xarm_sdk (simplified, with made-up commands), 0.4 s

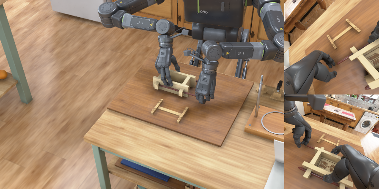R 479 -90 67, 6 37 -93, 99 -17 0, 77, tips 15 0 124, 24 93 125, 6 93 125, -10 40 66, -22 39 59. L 546 61 48, -33 7 -94, -93 13 34, 16, tips 15 -31 124, 24 -62 126, 7 -62 125, -10 -40 66, -21 -39 59. Base. Camera 1876 313 1251, -70 -28 -66, -32 95 -6
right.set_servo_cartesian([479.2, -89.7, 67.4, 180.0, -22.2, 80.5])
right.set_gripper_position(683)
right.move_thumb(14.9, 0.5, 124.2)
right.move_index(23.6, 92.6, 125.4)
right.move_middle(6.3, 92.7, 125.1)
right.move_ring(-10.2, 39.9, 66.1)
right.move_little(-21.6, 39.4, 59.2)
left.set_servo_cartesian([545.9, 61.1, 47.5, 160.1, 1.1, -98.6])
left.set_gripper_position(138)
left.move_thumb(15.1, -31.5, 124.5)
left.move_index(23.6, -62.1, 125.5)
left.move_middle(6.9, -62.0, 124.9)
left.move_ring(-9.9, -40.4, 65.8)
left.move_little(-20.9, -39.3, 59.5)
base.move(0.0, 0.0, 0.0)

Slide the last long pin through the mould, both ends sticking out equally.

right.set_servo_cartesian([479.3, -89.9, 67.5, 180.0, -22.2, 80.5])
right.set_gripper_position(552)
right.move_thumb(15.0, 22.5, 124.2)
right.move_index(22.8, 81.6, 125.6)
right.move_middle(6.3, 81.6, 124.5)
right.move_ring(-10.2, 39.8, 66.1)
right.move_little(-21.2, 39.5, 58.6)
left.set_servo_cartesian([535.8, 43.6, 51.7, 159.8, 0.1, -99.6])
left.set_gripper_position(140)
left.move_thumb(15.1, -30.8, 124.3)
left.move_middle(6.9, -62.1, 124.8)
left.move_ring(-10.0, -40.3, 65.4)
left.move_little(-20.6, -39.3, 59.5)
base.move(0.0, -0.1, 0.0)
